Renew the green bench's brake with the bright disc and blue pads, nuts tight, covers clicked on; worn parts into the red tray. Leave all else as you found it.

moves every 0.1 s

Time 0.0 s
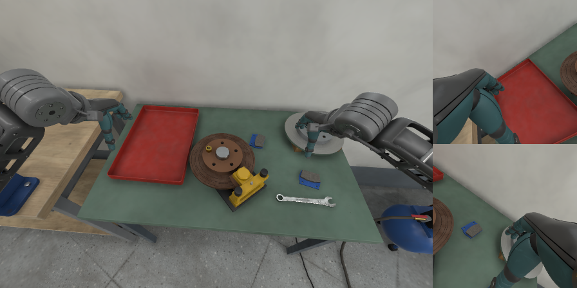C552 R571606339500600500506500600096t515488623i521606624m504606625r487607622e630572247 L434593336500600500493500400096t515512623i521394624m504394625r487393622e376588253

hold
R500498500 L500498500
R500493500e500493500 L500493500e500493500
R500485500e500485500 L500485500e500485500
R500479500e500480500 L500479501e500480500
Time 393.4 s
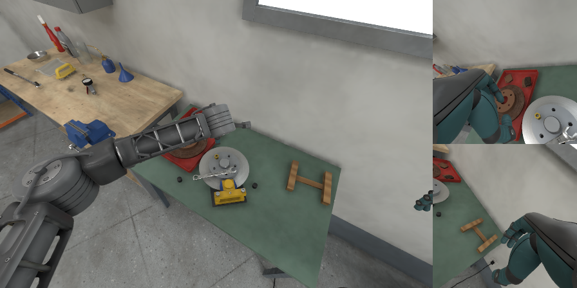C552 R630607279500600500507500600051t515514624i523580625m506580625r490540566e631611183 L503625358500600504523504403015t517474607i517432608m506457574r490459566e428578287

B520539468
B521545465
B523550462
B523554459
B523558456
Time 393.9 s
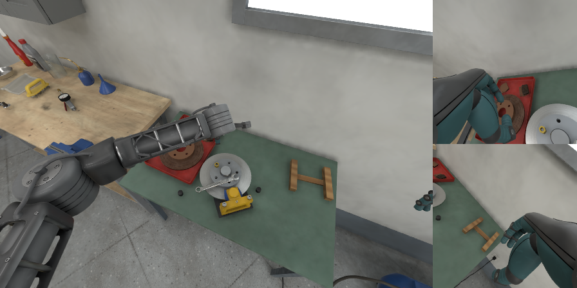C552 R630607279500600500507500600051t515514624i523580625m506580625r490540566e631611182 L503625358500600504523504403015t517474607i517432608m506457574r490459566e428578286

B522562453
B520566452
B519568451
B517570451
B513571450
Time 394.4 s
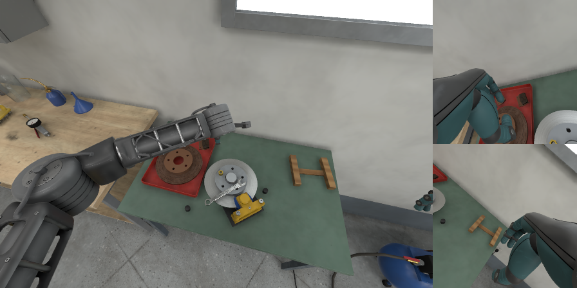C552 R630607279500600500507500600051t515514624i523580625m506580625r490540566e631611182 L503625358500600504523504403015t517474607i517432608m506457574r490459566e428578286

B511571450
B509570451
B505569453
B502566454
B501563456
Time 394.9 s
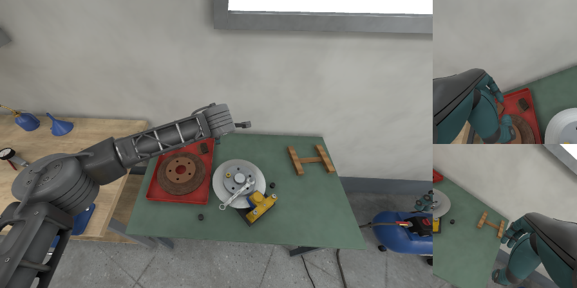C552 R630607279500600500507500600051t515514624i523580625m506580625r490540566e632611183 L503625358500600504523504403015t517474607i517432608m506457574r490459566e428578287

B499559458
B496554461
B495549464
B495544468
B494539472
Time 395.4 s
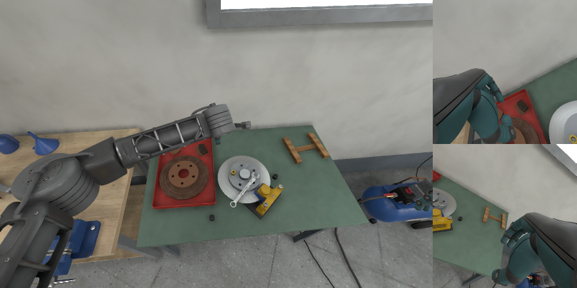C552 R630607279500600500507500600051t515514624i523580625m506580625r490540566e632611183 L503625358500600504523504403015t517474607i517432608m506457574r490459566e428578286

B494533476
B495526480
B496520485
B497514490
B498507494
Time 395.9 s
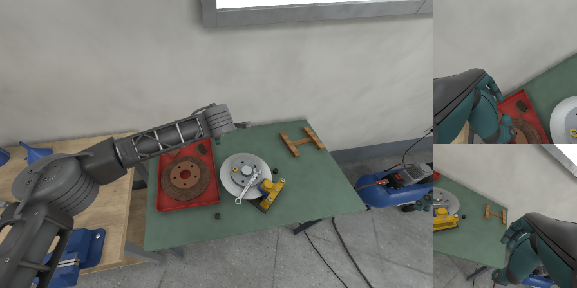C552 R630607279500600500507500600051t515514624i523580625m506580625r490540566e632611183 L503625358500600504523504403015t517474607i517432608m506457574r490459566e428578286

hold
hold
hold
hold
hold
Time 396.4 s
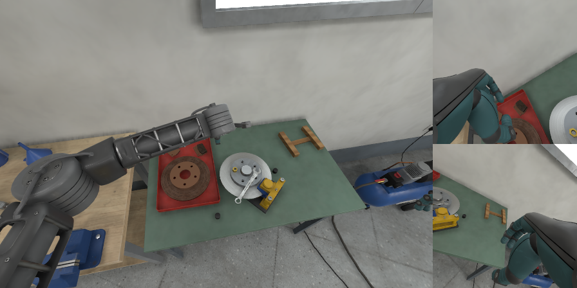C552 R630607279500600500507500600051t515514624i523580625m506580625r490540566e632611183 L503625358500600504523504403015t517474607i517432608m506457574r490459566e428578286

hold
R491508505497507503500t500511500i500489500m500489500
R481517510493514506500t500512500i500488500m500488500
R474524513490520508500t500511500i500488500m500488500
R470528515488524510500t500510500m500495500
